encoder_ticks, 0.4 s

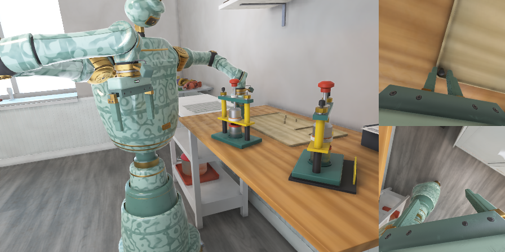R joints 136 81 -119 134 -116 114 -165, 326 -335 1080, 1 0 -100, 0 -100 0, 110. L joints 58 89 -75 123 100 -84 -66, 327 414 905, 1 0 -100, 80 -60 1, 24. Torso joints 350. Base. Camera 811 -784 1241, -54 79 -28, 83 55 -7
3592,2968,699,3578,726,3341,170,110,2711,3058,1189,3452,3181,1096,1300,24,350,0,0,2048

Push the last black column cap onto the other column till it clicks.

3592,2968,699,3578,726,3340,170,110,2710,3057,1189,3452,3181,1097,1300,0,350,0,0,2048
